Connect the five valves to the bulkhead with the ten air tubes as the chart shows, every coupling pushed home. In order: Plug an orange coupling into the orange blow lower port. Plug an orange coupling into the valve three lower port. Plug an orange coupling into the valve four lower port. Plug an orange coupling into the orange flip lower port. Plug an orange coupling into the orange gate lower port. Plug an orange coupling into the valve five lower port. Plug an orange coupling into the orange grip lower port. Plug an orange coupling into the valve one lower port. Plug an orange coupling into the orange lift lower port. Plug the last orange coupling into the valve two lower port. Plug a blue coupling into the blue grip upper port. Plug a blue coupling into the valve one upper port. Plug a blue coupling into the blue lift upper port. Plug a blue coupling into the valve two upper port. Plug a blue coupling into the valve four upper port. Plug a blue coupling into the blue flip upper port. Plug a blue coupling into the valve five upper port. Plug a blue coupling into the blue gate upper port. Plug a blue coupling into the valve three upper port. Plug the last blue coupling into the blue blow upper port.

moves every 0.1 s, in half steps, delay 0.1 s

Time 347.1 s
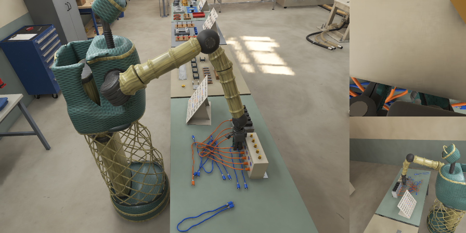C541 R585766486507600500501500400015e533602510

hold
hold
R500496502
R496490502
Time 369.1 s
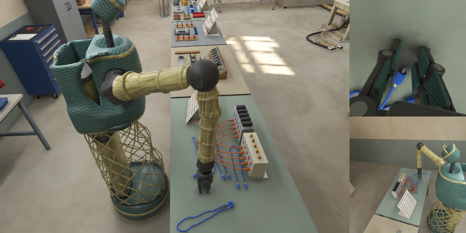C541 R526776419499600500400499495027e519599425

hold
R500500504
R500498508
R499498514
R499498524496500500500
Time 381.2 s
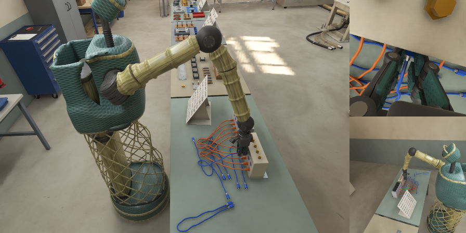C541 R586753465506600500502500400015e531591488

R502500500500500498500
hold
hold
hold
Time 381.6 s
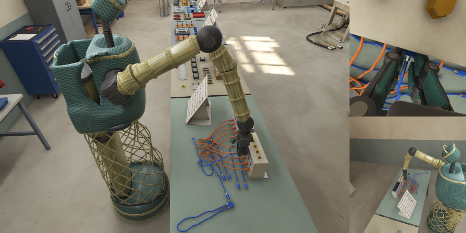C541 R586754465506600500502500400015e531590487

hold
R504498500
R506498500
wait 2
R502498500
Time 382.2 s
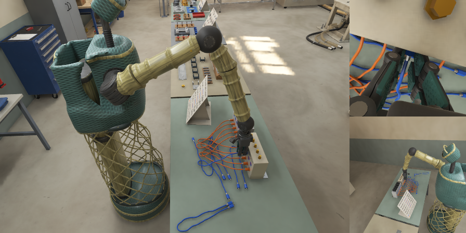C541 R586753465506600500503500400015e531591487

R498498500
hold
hold
R498498502498502498514
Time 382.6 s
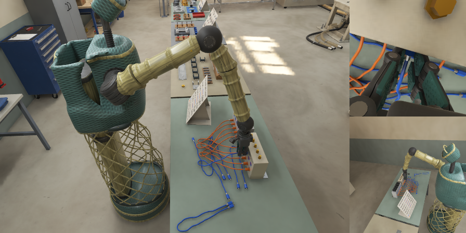C541 R586754465506600500503500400015e531590487

hold
R498498500500500500500
hold
R500496500
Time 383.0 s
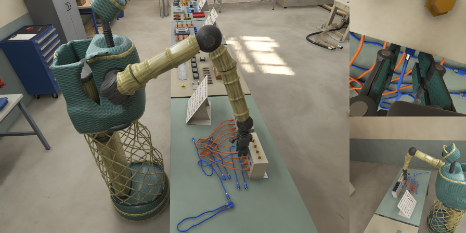C541 R586753465507600500502500400029e530590487

R498490502
R492476500500502500500
R486458495500506500500
R481442485500516500500
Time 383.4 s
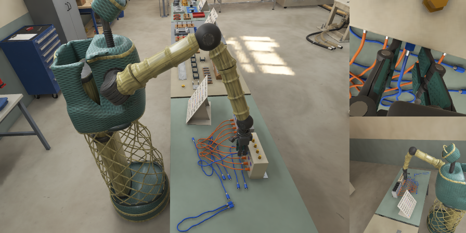C541 R584748465507600500500500400029e528585488

R473432475500530500500
R468432458500544500500
R465446442500556500500
R457466430500564502500e487482515
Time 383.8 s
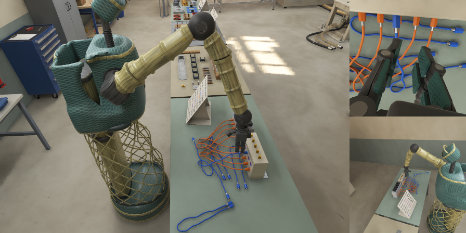C541 R578735456507600497469500405029e521575490

R452486420500568502500e498498508
R450502413500568502500e506508492
R446512409500568502500e511516479
R445518405498568500500e515520473
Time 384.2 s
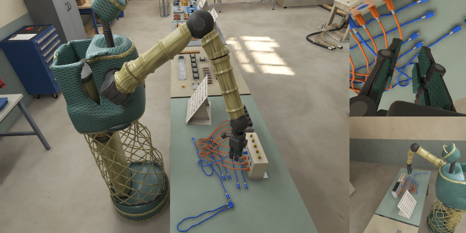C541 R567734437504600495426500433029e522575488

R443522407498568500500e517526471
R446522415498562500500e518528467
R454522426498554502500e517530471
R465518444500540502500e515526479
